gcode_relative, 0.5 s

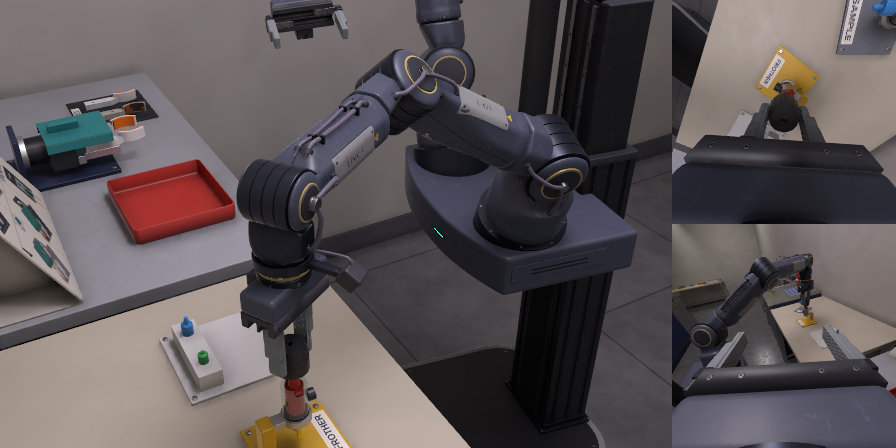R 365 -114 346, 11 98 -14, 99 -12 -6, 110. L 565 476 160, -1 -1 -100, 77 64 -1, 42. Camera 710 1176 791, -24 -81 -53, -95 30 -2

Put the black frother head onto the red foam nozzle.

T2 G91 G1 X-0.6 Y6.7 Z-0.1 A-0.2 B-0.1 C2.7 S37.3
